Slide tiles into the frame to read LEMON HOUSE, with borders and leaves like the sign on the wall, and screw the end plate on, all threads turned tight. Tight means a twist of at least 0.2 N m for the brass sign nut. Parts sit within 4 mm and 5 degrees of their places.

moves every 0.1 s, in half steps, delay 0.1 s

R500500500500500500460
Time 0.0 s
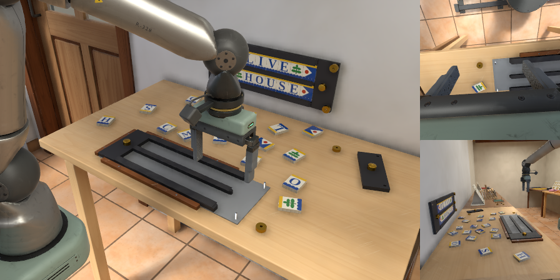C532 R504604400500600500418500557110e419514398

R499502512500494500460
R497506529500486500460
R495514560500474500482
R492520592500458500500
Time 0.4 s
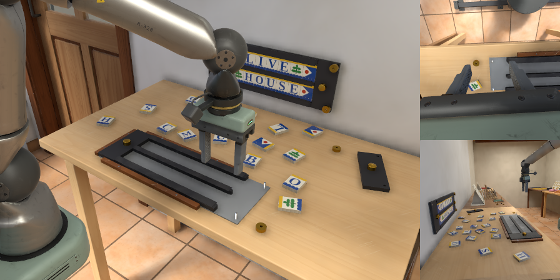C532 R504605403500600500415500552064e419514399

R490524612500448500500
R487528620500444500500
R488528623500444500500
R489526624500444500500
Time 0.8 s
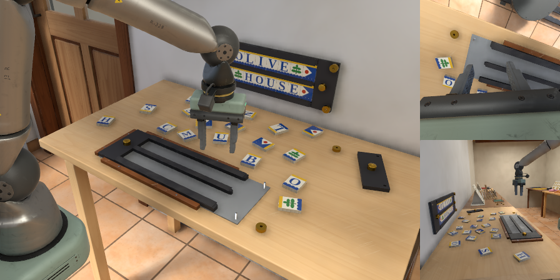C532 R502610426500600500402500517056e422515403

R489526624500442500500
R489528621502442501500
R488528623503444499500
R488528623501444498500
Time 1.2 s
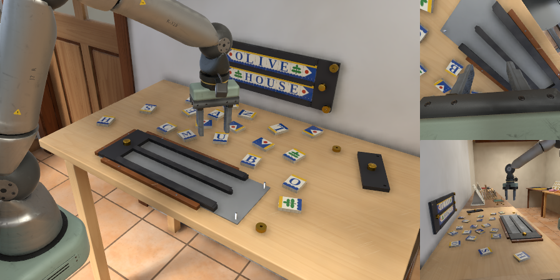C532 R499616454500600499404499473056e431518410

R488526623500444500500
R491528622500444500500
R489528621503442499500
R488528623503442499500
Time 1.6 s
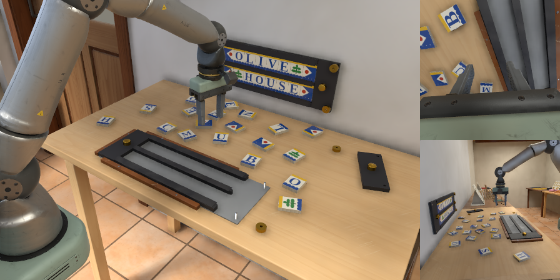C532 R496623485500600499428499430056e441525422

R489526624500444500500
R489528624500444500500
R489528621503444499500
R489528621503444499500
